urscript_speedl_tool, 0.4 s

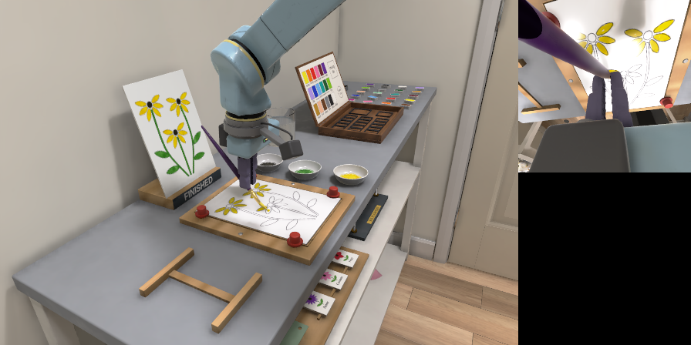R -35 284 559, -6 100 5, 51 -1 86, 7. Camera 355, -2 44 90, 100 5 0

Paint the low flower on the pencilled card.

speedl(in_tool([-0.004, 0.015, 0.003, 0.00, 0.00, 0.00]), a=5)
rq_move(255)
